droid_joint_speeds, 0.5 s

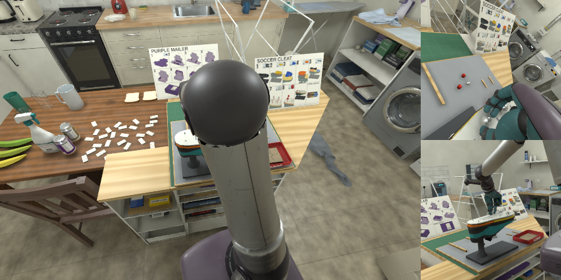R joints -26 22 -26 103 -34 52 94, 523 -67 231, -1 0 -100, 32 -95 -1, 21, tips 15 29 125, 24 65 125, 6 64 125, -10 41 64, -22 40 57. Torso joints 768. Base. Camera 16 130 770, 62 -21 -76, -31 -95 0

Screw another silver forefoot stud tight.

[0.77, -0.23, 0.53, 0.25, 0.60, -0.82, -1.90, 0.79, 0.000, 0.000, 0.000, 0.000, 0.000, 0.000, 0.000, 0.000, 0.000, 0.000, 0.000, 0.002, 0.001, -0.002, 0.004, 0.000, 0.000, 0.000, 0.000]
